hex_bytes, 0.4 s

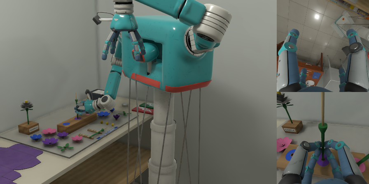R -359 677 1914, -88 31 35, 47 66 58, 10, tips 0 -11 123, 12 0 122, 0 12 123, -12 0 123. L -44 197 1083, 0 100 0, -57 0 82, 126, tips 0 73 123, 73 0 123, 0 -73 123, -73 0 123. Base. Camera 1590, 0 29 96, 100 0 0

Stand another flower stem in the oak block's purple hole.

73E8D08447B97BA7F4F15800800800800800800800800800800800800800800800800800800000800800800800800800800800800800800800800800800
